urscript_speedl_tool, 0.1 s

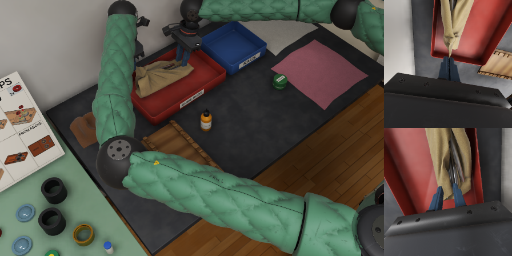R -39 1031 1060, -20 97 -16, -62 0 78, 24. L -203 948 947, 0 100 0, 63 0 -78, 1. Base. Camera 1091, 0 81 59, 100 0 0

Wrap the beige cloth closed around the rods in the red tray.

speedl(in_tool([-0.007, -0.001, 0.043, -0.04, 0.00, -0.01]), a=5) # right
rq_move(200) # right
speedl(in_tool([0.000, 0.000, 0.000, 0.00, 0.00, 0.00]), a=5) # left
rq_move(248) # left
set_base([0.000, 0.000, 0.00])
